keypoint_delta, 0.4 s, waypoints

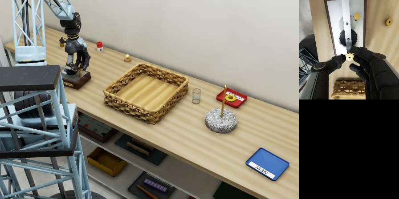R -415 970 1599, 0 100 1, 55 -1 83, 21, tips 0 -21 176, 30 12 176, 0 23 179, -30 12 176. Base. Camera 1887, -1 60 80, 100 2 0

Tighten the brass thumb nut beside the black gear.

R500475521496500493504500503t500496500i500507501m500504500r500507501 B500500501
